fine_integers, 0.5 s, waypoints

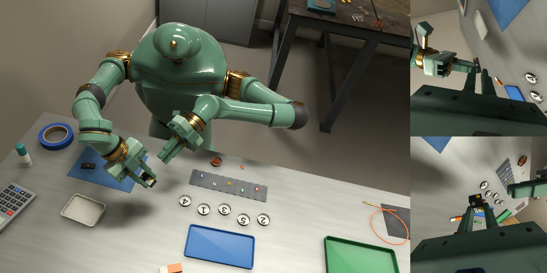R 722 14 141, -2 59 -80, -80 47 37, 24. L 644 43 152, 77 -51 -39, -1 60 -80, 13. Camera 1233 167 908, -68 -2 -73, -14 99 10
72171,1350,14076,-12424,24645,8293,2374,64381,4313,15232,-4974,20783,-10290,1294

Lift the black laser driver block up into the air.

72181,1290,14476,-11946,24798,8343,1424,66619,2827,14226,-4981,20685,-10310,1294
